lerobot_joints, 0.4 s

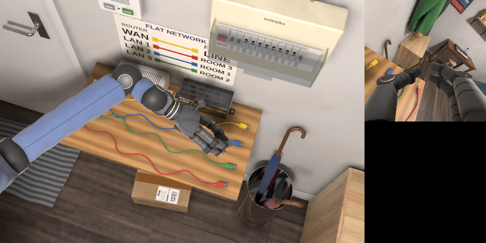R joints 39 -2 57 94 69 -9 17, 509 -888 199, -35 -80 -49, -86 6 50, 18, tips 0 -21 177, 15 19 178, -15 19 178. Torso joints 922. Base. Camera 34 -766 1432, 40 0 -91, 0 -100 0
{"j1.pos": 39.1, "j2.pos": -2.4, "j3.pos": 56.8, "j4.pos": 93.7, "j5.pos": 69.4, "j6.pos": -8.9, "j7.pos": 16.9, "grip.pos": 12, "thumb_x.pos": 0.0, "thumb_y.pos": -20.9, "thumb_z.pos": 176.8, "index_x.pos": 15.2, "index_y.pos": 19.3, "index_z.pos": 178.0, "middle_x.pos": -15.2, "middle_y.pos": 19.3, "middle_z.pos": 178.0, "t1.pos": 921.9, "forward.pos": 0.0, "left.pos": 0.0, "turn_left.pos": 0.0}

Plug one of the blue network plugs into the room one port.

{"j1.pos": 40.1, "j2.pos": -2.3, "j3.pos": 59.9, "j4.pos": 94.7, "j5.pos": 66.7, "j6.pos": -13.2, "j7.pos": 22.1, "grip.pos": 12, "thumb_x.pos": 0.0, "thumb_y.pos": -21.0, "thumb_z.pos": 177.2, "index_x.pos": 15.2, "index_y.pos": 19.1, "index_z.pos": 178.3, "middle_x.pos": -15.2, "middle_y.pos": 19.1, "middle_z.pos": 178.3, "t1.pos": 922.4, "forward.pos": -0.1, "left.pos": 0.3, "turn_left.pos": 0.0}
